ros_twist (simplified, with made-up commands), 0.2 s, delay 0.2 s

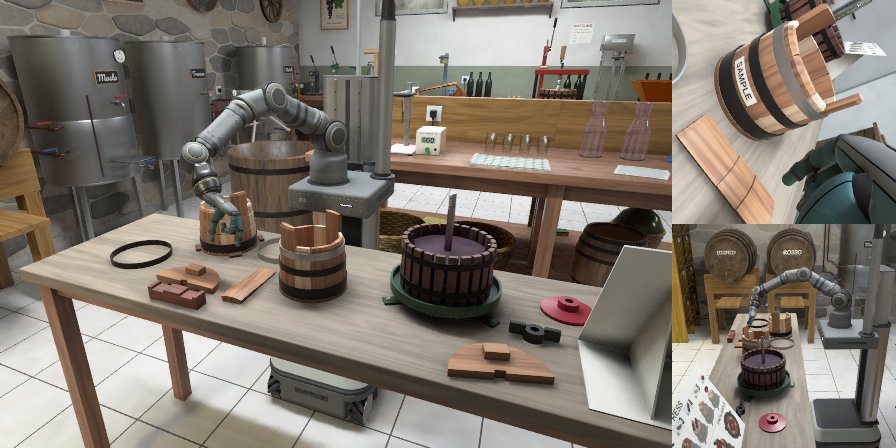R 607 -33 109, 30 1 -95, 5 100 3, 45, tips 12 0 104, 13 79 106, 5 37 62. Base. Camera 1378 585 514, -86 -36 -36, -39 92 0

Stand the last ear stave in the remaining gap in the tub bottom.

twist: {linear: {x: 0.001, y: 0.003, z: -0.002}, angular: {x: -0.02, y: -0.01, z: 0.03}}
gripper: {position: 0.045}
thumb: {thumb_x: 0.000, thumb_y: 0.000, thumb_z: 0.000}
index: {index_x: 0.000, index_y: 0.000, index_z: 0.000}
middle: {middle_x: 0.000, middle_y: 0.000, middle_z: 0.000}
cmd_vel: {linear: {x: 0.000, y: 0.000}, angular: {z: 0.00}}
